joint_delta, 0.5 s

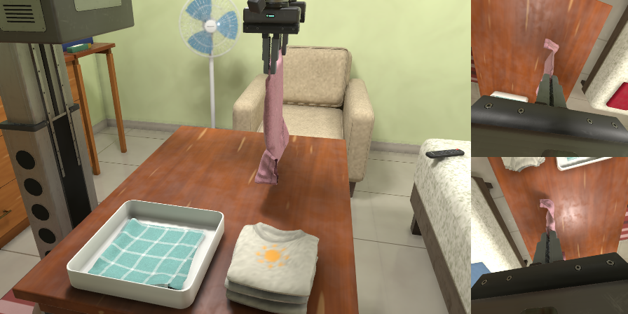R joints 110 10 -116 82 -70 22 72, 582 -114 339, 0 1 -100, -100 1 0, 3. L joints 109 9 -116 81 -70 22 72, 583 112 338, -1 -1 -100, 100 0 -1, 3. Torso joints 835. Camera 677 -901 510, -19 88 -44, 98 21 0

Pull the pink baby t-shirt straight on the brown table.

R500500500500500500501498 L500500500500500500499497
